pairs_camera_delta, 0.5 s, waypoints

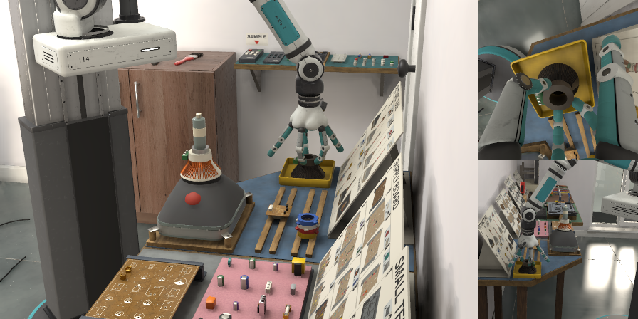R 191 -9 1781, 2 93 36, 12 36 -93, 47, tips 0 -32 146, 99 -32 140, 19 25 147, -18 25 146, -100 -32 140. Base. Camera 710, -2 -93 -37

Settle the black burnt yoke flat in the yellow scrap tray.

position x=+0 y=+0 z=+0 grip=+19 thumb thumb_x=+0 thumb_y=-10 thumb_z=+0 index index_x=+6 index_y=-2 index_z=-4 middle middle_x=+6 middle_y=+8 middle_z=+0 ring ring_x=-7 ring_y=+9 ring_z=+0 little little_x=-6 little_y=-2 little_z=-5 | base forward=+0 left=+0 turn_left=+0.0
